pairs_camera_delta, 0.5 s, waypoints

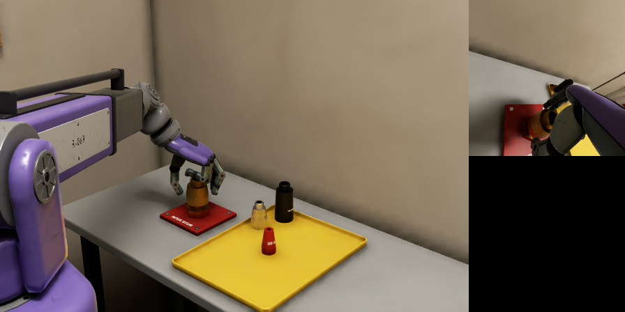R -80 69 1422, 1 93 38, 99 -5 10, 58, tips 15 11 122, 23 84 123, 6 84 123, -8 30 70, -17 31 62. Base. Camera 1483, -1 -92 -39

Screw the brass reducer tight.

position x=-2 y=+2 z=-1 rotation rx=+0.1 ry=-57.0 rz=-23.7 grip=-2 thumb thumb_x=+0 thumb_y=+1 thumb_z=+0 index index_x=+1 index_y=-1 index_z=+0 middle middle_x=+0 middle_y=-1 middle_z=+0 ring ring_x=+0 ring_y=+1 ring_z=+7 little little_x=+0 little_y=+0 little_z=+7 | base forward=+1 left=+0 turn_left=+0.0
